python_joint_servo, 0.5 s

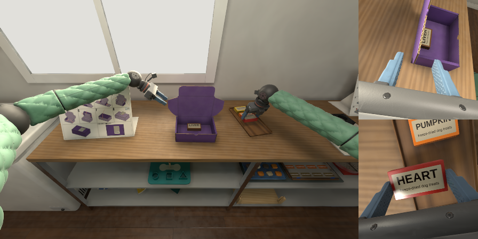R joints 53 58 -55 95 66 -80 20, 847 -453 904, 26 4 -97, 18 -98 1, 88. L joints 78 42 -83 88 123 -57 -58, 869 85 1012, -4 -77 -64, -100 2 4, 50. Torso joints 712. Base. Head 0 40. Camera 149 -3 1480, 76 0 -65, 0 -100 0
right.servo_j([0.934, 1.007, -0.966, 1.652, 1.149, -1.388, 0.356])
right.gripper.move(0.088)
left.servo_j([1.355, 0.729, -1.448, 1.529, 2.143, -0.997, -1.016])
left.gripper.move(0.050)
torso.move(0.712)
base.move(0.000, 0.000, 0.000)
head.move(-0.001, 0.699)

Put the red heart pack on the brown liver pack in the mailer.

right.servo_j([0.956, 0.941, -0.984, 1.834, 1.085, -1.508, 0.622])
right.gripper.move(0.086)
left.servo_j([1.356, 0.728, -1.449, 1.528, 2.143, -0.998, -1.014])
torso.move(0.711)
head.move(0.002, 0.699)
